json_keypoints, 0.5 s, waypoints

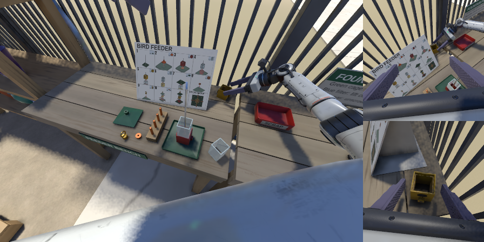R 650 -408 68, 55 51 -66, 68 -73 0, 88. L 529 25 481, 40 -68 -61, -87 -50 -1, 128. Base. Head -12 54. Camera 142 -16 542, 58 -12 -81, -21 -98 0
{"right": {"points": [584.1, -469.3, 147.0, 613.7, -368.1, 68.3, 687.3, -447.3, 68.3]}, "left": {"points": [481.6, 106.6, 555.3, 465.3, -12.2, 481.1, 593.4, 61.9, 481.9]}, "base": [0.0, 0.0, 0.000], "head": [-0.213, 0.937]}

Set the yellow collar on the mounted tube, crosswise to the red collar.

{"right": {"points": [603.6, -451.6, 123.9, 632.7, -350.4, 45.0, 706.9, -429.2, 45.5]}, "left": {"points": [481.1, 107.0, 555.3, 464.7, -11.8, 481.2, 592.8, 62.2, 481.9]}, "head": [-0.216, 0.935]}
